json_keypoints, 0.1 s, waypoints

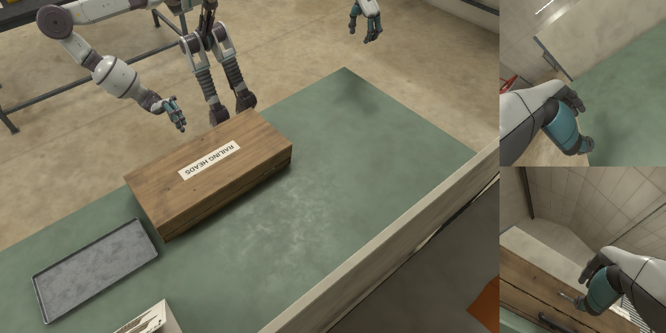R 476 -470 113, 94 2 -35, 35 1 94, 29, tips 22 33 153, 30 82 155, 5 82 154. L 660 297 302, 0 -1 -100, -100 -1 0, 60, tips 21 -18 153, 30 -98 155, 6 -99 155. Base. Camera 1421 -769 1056, -51 33 -79, 58 81 -4
{"right": {"points": [364.0, -473.0, 155.0, 467.9, -470.5, 90.1, 484.9, -470.1, 135.7], "thumb": [21.6, 33.3, 153.3], "index": [29.5, 82.5, 154.7], "middle": [5.4, 82.1, 154.0]}, "left": {"points": [660.7, 297.7, 421.6, 620.3, 296.5, 301.7, 700.3, 297.1, 301.4], "thumb": [21.1, -17.8, 153.4], "index": [29.8, -97.8, 154.8], "middle": [6.0, -98.6, 154.6]}, "base": [0.0, 0.0, 0.000]}

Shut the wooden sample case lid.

{"right": {"points": [359.7, -473.5, 157.2, 463.6, -470.7, 92.5, 480.7, -470.2, 138.8], "thumb": [21.7, 32.7, 153.4], "index": [29.5, 83.9, 154.8], "middle": [5.4, 84.1, 154.5]}, "left": {"points": [660.8, 297.2, 422.1, 620.7, 296.7, 302.0, 701.8, 297.2, 302.2], "thumb": [21.2, -16.6, 153.3], "index": [29.8, -99.4, 154.8], "middle": [6.0, -98.7, 154.5]}, "base": [0.1, -0.1, 0.000]}
